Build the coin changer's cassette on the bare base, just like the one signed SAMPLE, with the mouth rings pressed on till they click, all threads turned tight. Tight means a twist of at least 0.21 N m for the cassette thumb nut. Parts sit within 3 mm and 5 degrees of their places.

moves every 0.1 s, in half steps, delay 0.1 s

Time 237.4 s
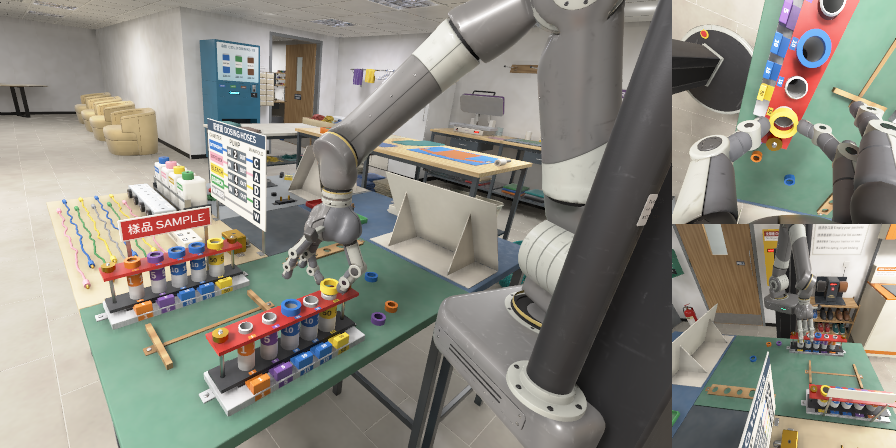C522 R503599413500600500416500554035t500469675i530594676m500527677r470598675e569467374

hold
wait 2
R500502500
R500504500
R500506500
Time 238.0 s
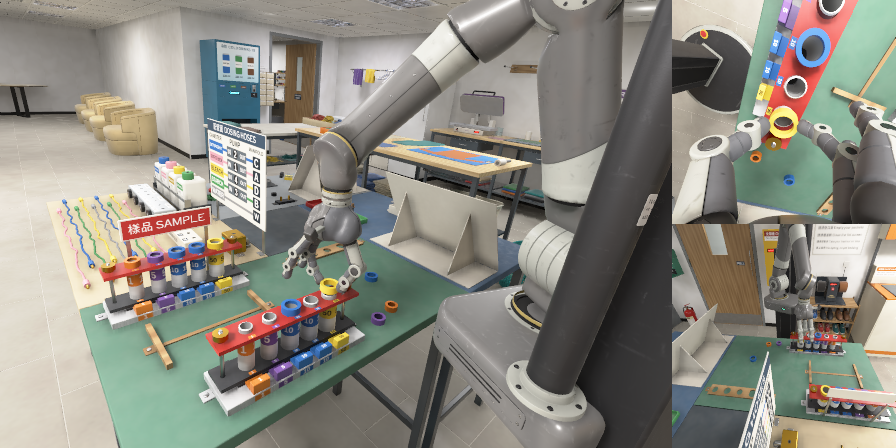C522 R503599414500600500416500554035t500469675i530594676m500527677r470598675e568467375

R500508500
R503510501
R503510501
R500508500
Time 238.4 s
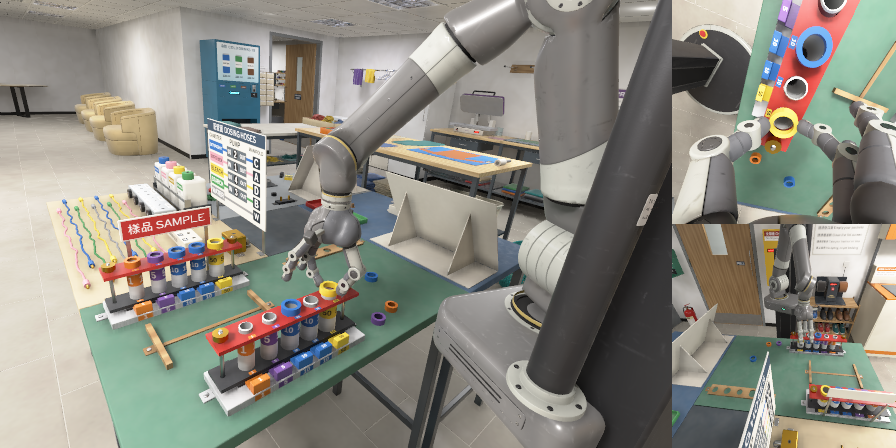C522 R503601414500600500416500554035t500469675i530594676m500527677r470598675e567467375

R500508500
R500510500
R500510500
R500508500e490504492
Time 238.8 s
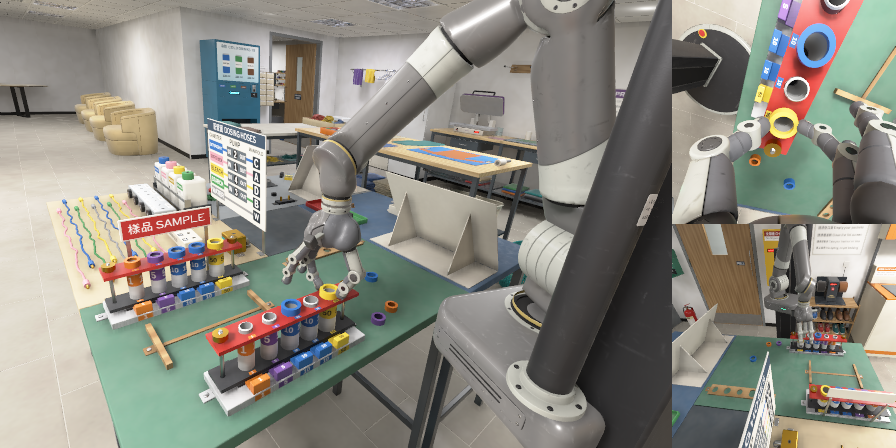C522 R503603414500600500416500554035t500469675i530594676m500527677r470598675e565468375

R501508502
hold
hold
R500504500t500507499m500490498
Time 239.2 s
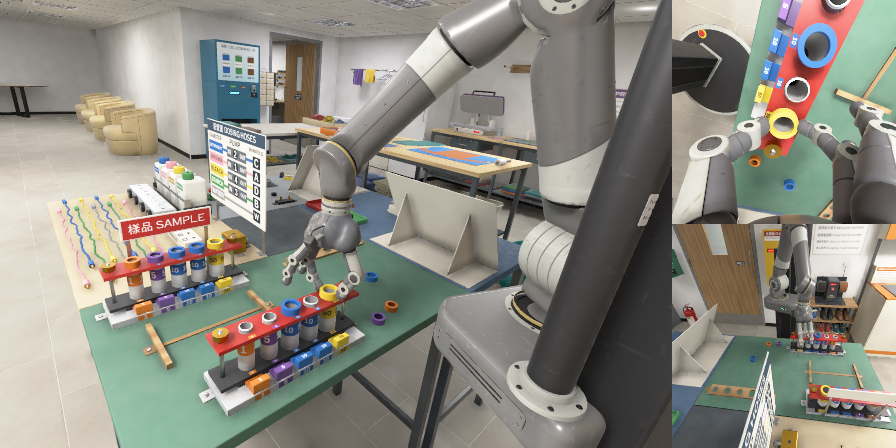C522 R503603413500600500416500554035t500469675i530594676m500527677r470598675e565468374

R500502500t500501500m500499500
R501500502t500498500m500501500
R501496502t500497500m500502500
R500488500t500496500m500503500
R503478501500502500500t500500499m500500499
R507470503500514500500t500499500i500507497m500502500r500506497
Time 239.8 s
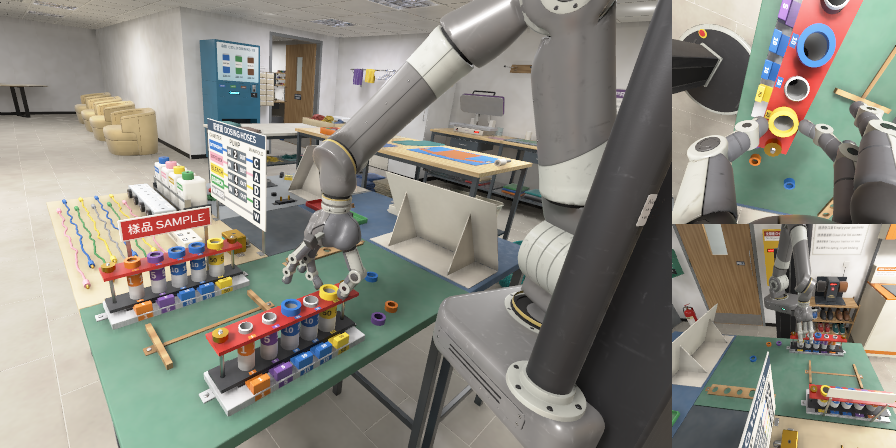C522 R503602414500600500416500554041t500466675i530594676m500530678r470598675e566468374

R513468506500528500500t500499500i500518490m500503500r500515491
R523476509500544500500i500520489m500503501r500520487
R530488509500556500500t500498501i500518488r500518487
R534494508500564500500i500513490m500501501r500512490
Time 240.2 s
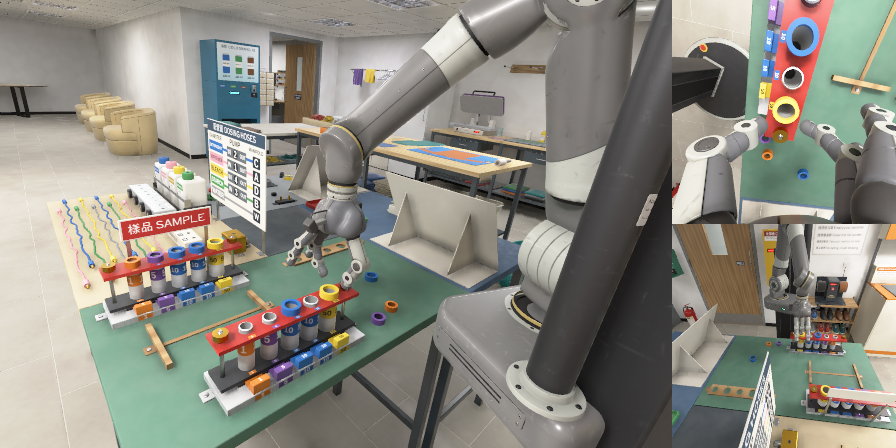C522 R506595415500600500429500570044t500465675i530610668m500533677r470611668e573466375

R537498509499564498500i500505495m500501500r500507494
R540502510499564498500i500503497r500504496
R539504508502566499500i500503497r500503498
R540506510502566499500i500505496
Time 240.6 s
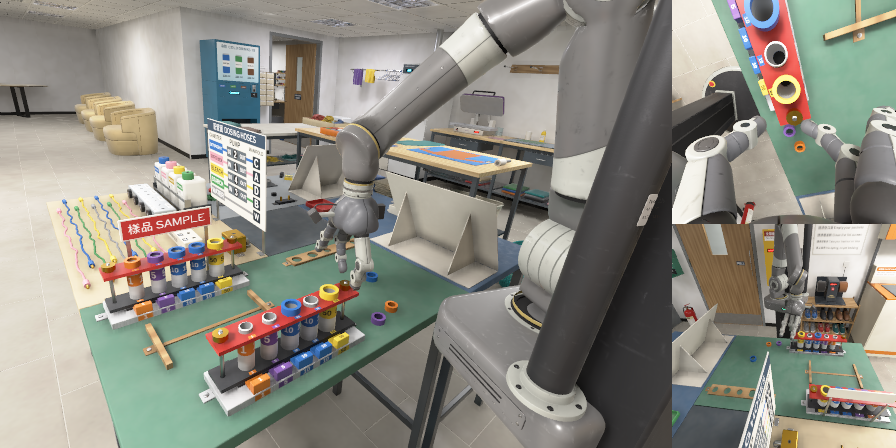C522 R514595417500600500471500596047t500464676i530616664m500534678r470623658e580464376

R537508509500564500500
R538510511500564500500
R538512511500564500500i500505496
R535514510500564500500i500504496
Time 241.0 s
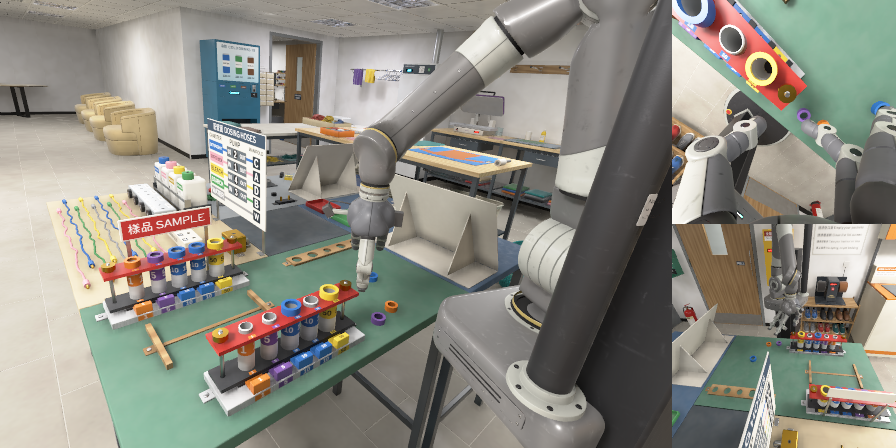C522 R523597419500600500522500598047t500464676i530620661m500534678r470625657e586463378

R534516511499564498500
R530518513500566500500i500504496
R530522513502566499500i500503497
R528526517502564499500
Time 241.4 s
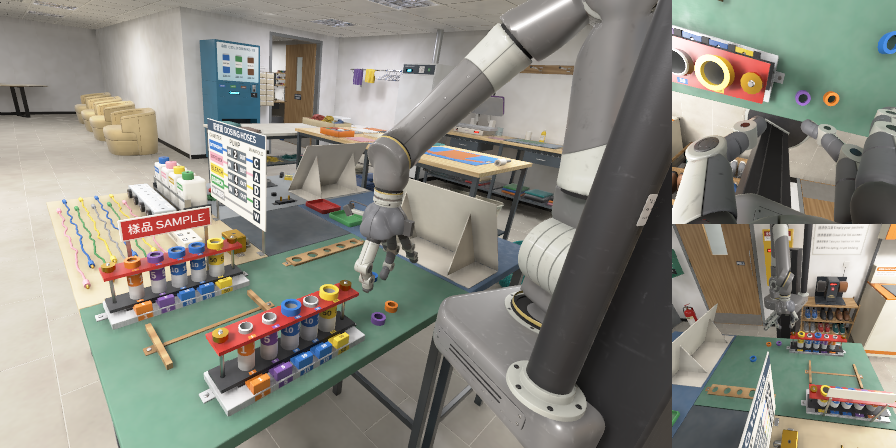C522 R530600422500600500567501575047t500464676i530621661m500534678r470625657e588463379

R525530520500564500500e466504492
R519534521500564500500i500503497e447508489
R514540522500560500500
R510548522500552500500i500503497
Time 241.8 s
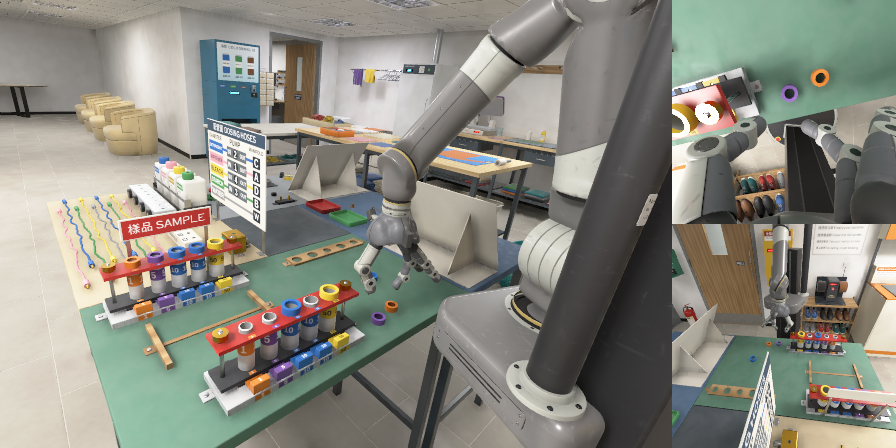C522 R535607426500600500594500533047t500464676i530619662m500534678r470625657e580464378

R503550519502540499500i500503497
R501546512502524499500i500506494
R499536506501510502500
R501524502
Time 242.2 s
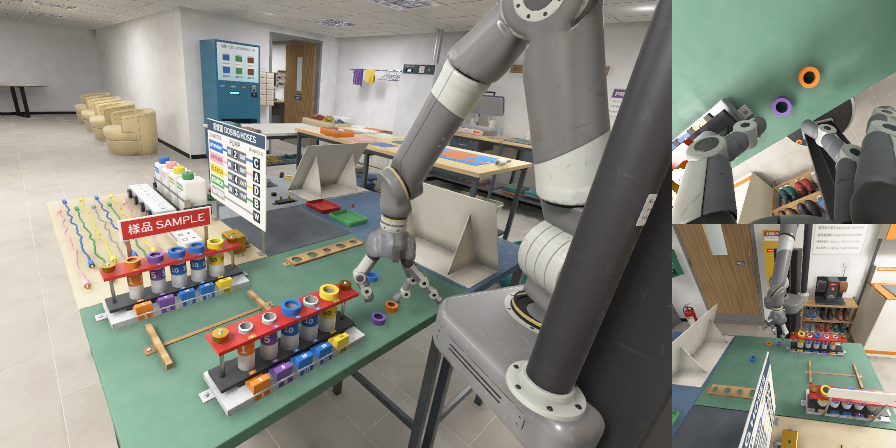C522 R537618430501600500600499502047t500464676i530618663m500534678r470625657e563469378

R502512499
R500504500
hold
hold
